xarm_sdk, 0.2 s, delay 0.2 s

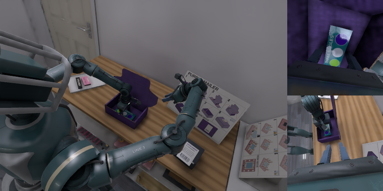R 595 -194 240, -8 64 -77, 99 13 0, 26. L 498 19 20, 1 1 -100, -99 -15 -1, 72. Base. Camera 3 -446 821, 61 41 -68, 64 -76 10
right.set_servo_cartesian([595.4, -194.3, 239.9, 179.8, -40.1, 97.7])
right.set_gripper_position(200)
left.set_servo_cartesian([498.2, 19.2, 19.5, -179.3, 0.3, -81.4])
left.set_gripper_position(553)
base.move(0.0, 0.0, 0.0)

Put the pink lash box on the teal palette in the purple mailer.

right.set_servo_cartesian([595.3, -194.5, 240.0, 179.8, -40.0, 97.7])
left.set_servo_cartesian([491.0, 52.3, 89.1, -179.5, 0.3, -82.3])
left.set_gripper_position(506)
